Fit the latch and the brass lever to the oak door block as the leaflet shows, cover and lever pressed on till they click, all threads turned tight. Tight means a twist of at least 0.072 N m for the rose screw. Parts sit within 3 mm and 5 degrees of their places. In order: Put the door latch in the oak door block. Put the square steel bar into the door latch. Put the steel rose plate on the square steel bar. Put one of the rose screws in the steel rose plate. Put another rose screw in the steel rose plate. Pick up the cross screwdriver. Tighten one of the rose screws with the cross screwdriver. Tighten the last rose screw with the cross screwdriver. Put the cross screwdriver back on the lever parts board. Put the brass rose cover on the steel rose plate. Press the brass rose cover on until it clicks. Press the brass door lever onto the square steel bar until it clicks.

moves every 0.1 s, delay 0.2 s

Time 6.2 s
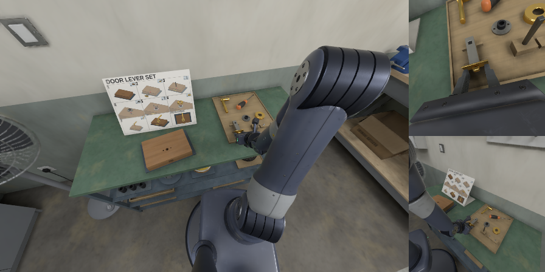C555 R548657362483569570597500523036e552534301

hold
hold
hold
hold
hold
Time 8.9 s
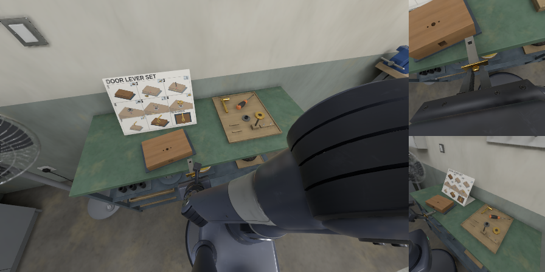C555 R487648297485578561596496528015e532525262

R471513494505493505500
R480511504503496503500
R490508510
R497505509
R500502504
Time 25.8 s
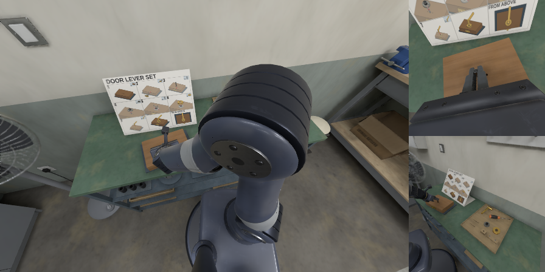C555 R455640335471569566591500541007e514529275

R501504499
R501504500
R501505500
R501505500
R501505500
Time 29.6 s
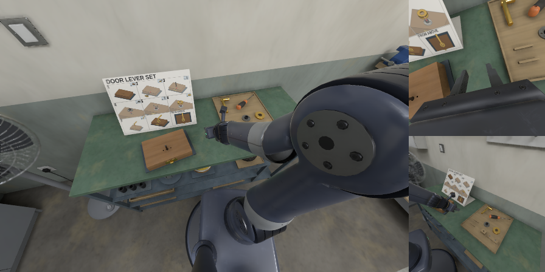C555 R513637357482575564596500527044e537525271

R554507531502503500500
R555507530503503501500
R554507530503504501500
R551509530504503501500
R548511529504503501500
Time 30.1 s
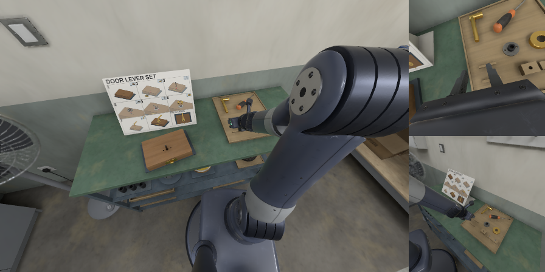C555 R542640373485573567598500522044e544528287

R537514526504503500500
R524516522503502500500
R512515517
R503512511
R499507505
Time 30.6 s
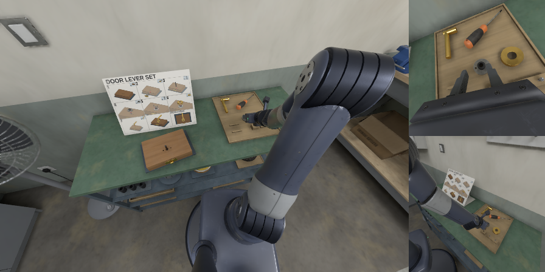C555 R564647388487568572599500517044e556536303

R499503502
hold
hold
hold
hold
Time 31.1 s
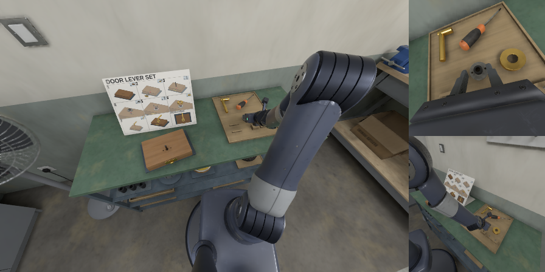C555 R565651391488568572599500517044e557539308

hold
hold
R499500499
hold
R500499499
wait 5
R500504503
R500508506
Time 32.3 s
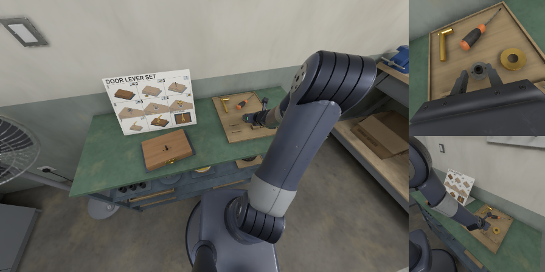C555 R564651391488568572599500517044e557539307

R499510507
R499509507
R499507505
R500504503
hold
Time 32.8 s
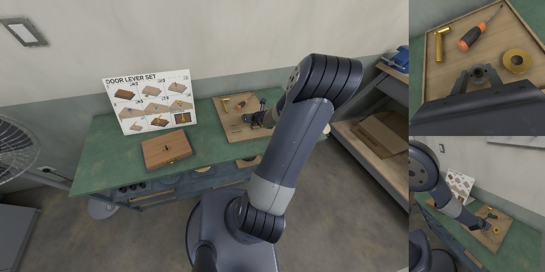C555 R564655395488568572599500517044e558542312

hold
R500500499500500500460
R500500499500500500460
R500500499500500500460
R500499499500500500467
hold
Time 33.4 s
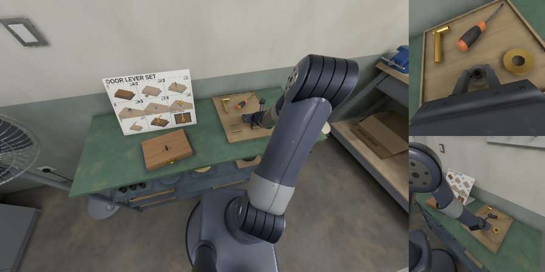C555 R564656395488568572599500517033e558543313

hold
hold
hold
R500494499
R498487498
R488478494499500500500
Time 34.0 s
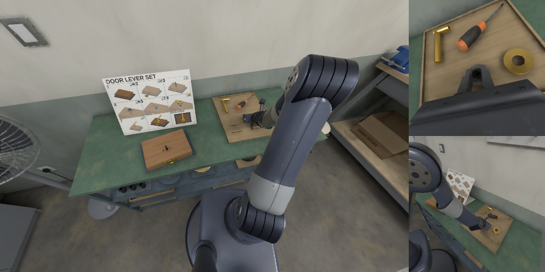C555 R564656395488569572599500517022e558543313

R475473488498499499500
R462475482498499499500
R453480478497499499500
R450484476497498499500
R448487474498498499500
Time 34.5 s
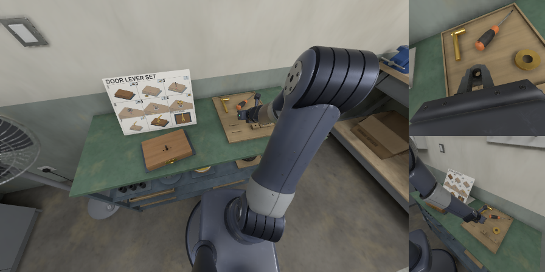C555 R551645389488571570598499517022e550535303

R448488474499498499500
R448488473499497499500
R448489473499497500500
R448489473500497500500
R449490472500497500500
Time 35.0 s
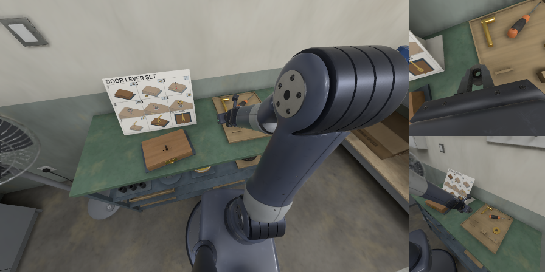C555 R523637375488573567598497521022e538528287

R450491472501497501500
R450492471501497501500
R450492470500497501500
R450492469500496501500
R449492469500496502500
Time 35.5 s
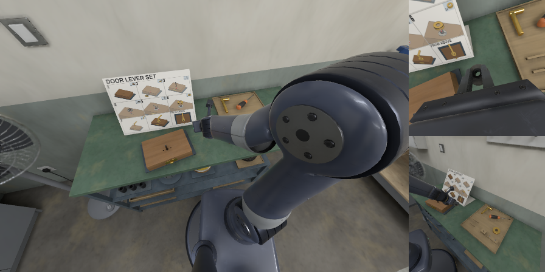C555 R496632360485572568597497526022e533525274

R450493470501496502500
R451493469501496502500
R452495470501496502500
R456499472501497502500
R465507478501497501500
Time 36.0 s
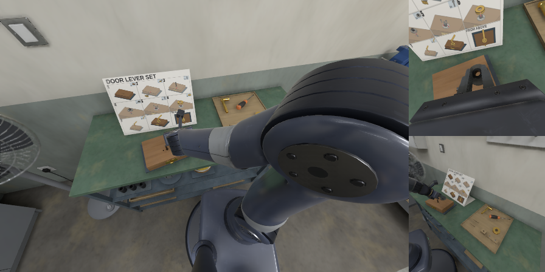C555 R468628343478570568595498532022e529525270

R477513486501498501500
R489514494
R498511498
R501507500
hold
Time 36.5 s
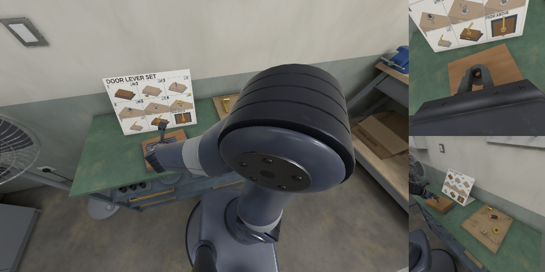C555 R455633335475569568594499535022e519527272

hold
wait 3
R502500501
hold
R502499500
hold
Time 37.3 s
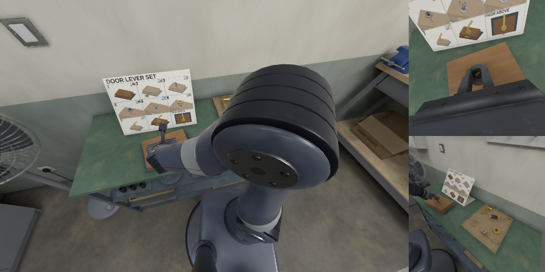C555 R455634335475569568594499535022e517528272

hold
hold
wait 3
R501501500501500500500
R501503500
R501504500
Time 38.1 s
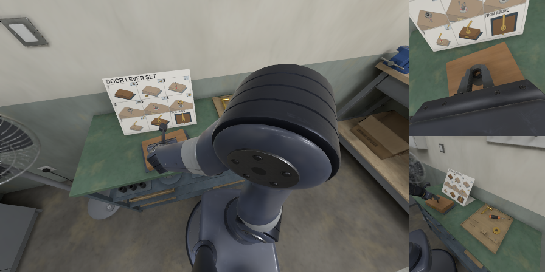C555 R455634335475569568594499535022e517528272

R501504500
R501504499
R501505499
R501505500
R501504500
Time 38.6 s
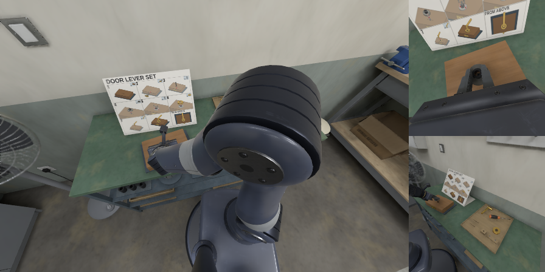C555 R455637335475568569594499535022e515529273

R501504500
R501505500
R501505500
R501504500
R501504500
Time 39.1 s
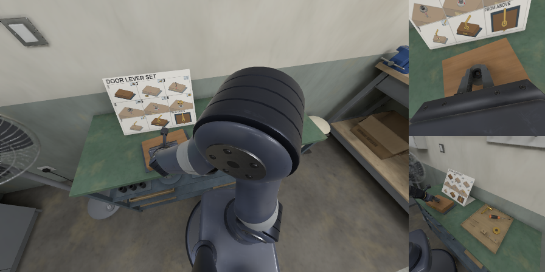C555 R455640335475568569594499535022e512530275

R501505499
R501505499
R501504500
R501504500
R501504500
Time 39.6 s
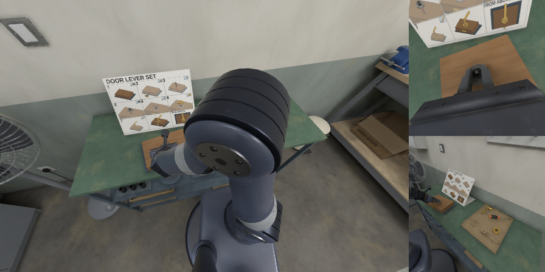C555 R455643335475568569594499535022e510531276

R501504500
R501505500
R501504500
R501499500
hold
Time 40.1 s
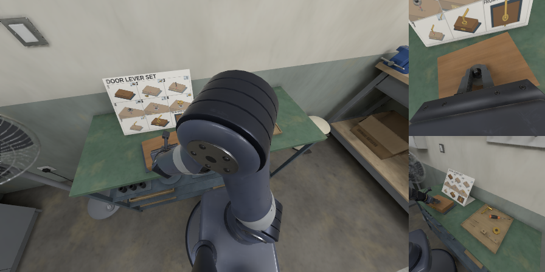C555 R455645335475568569594499535022e507532277

hold
hold
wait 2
R501500500500500500514
hold
hold
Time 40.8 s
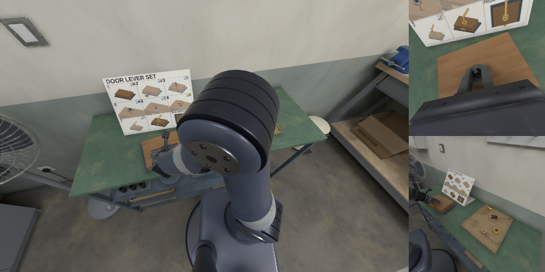C555 R455645335475568569594499535023e508532277

hold
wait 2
R502493496
R504486493500500500490
R506480490
R510476489500499501500
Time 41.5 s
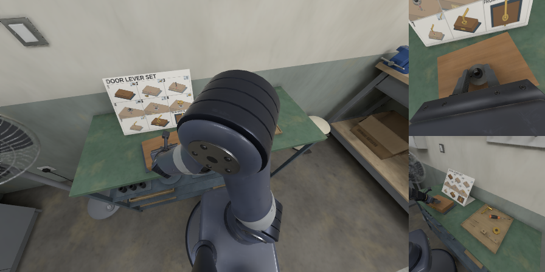C555 R455644335475568569594499535036e509531276

R526474494499498503500
R542477503498497505500
R551486512497497505500
R555496518497498504500
R557503522495499502500
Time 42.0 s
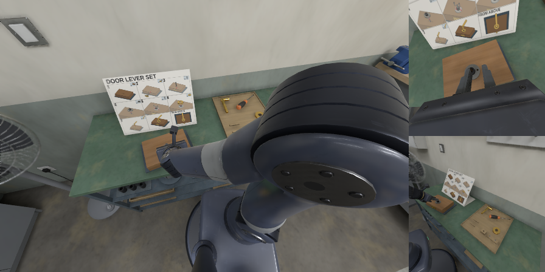C555 R466632332470568567593504538026e529525268

R557508524494501500500
R556510526494503499500
R555510526493503499500
R557509526492503499500
R557509525492503499500
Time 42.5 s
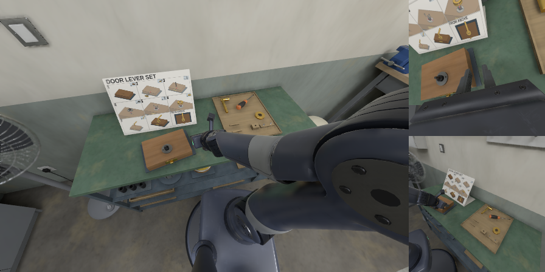C555 R496634343467573560592511538026e539524262

R556508525492502499500
R557507524492502498500
R558506523491501497500
R557505522490501497500
R558504523490501495500
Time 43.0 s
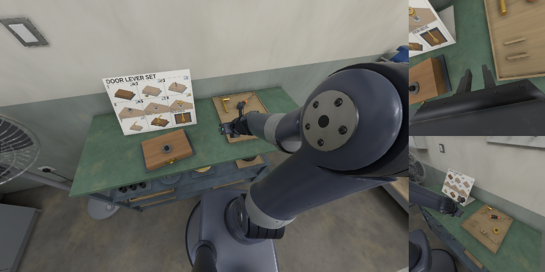C555 R526638356469582549593516532026e541525273

R558504522489500494500
R559504522489500493500
R560504521488500492500
R558504520488501491500
R558504520487501490500
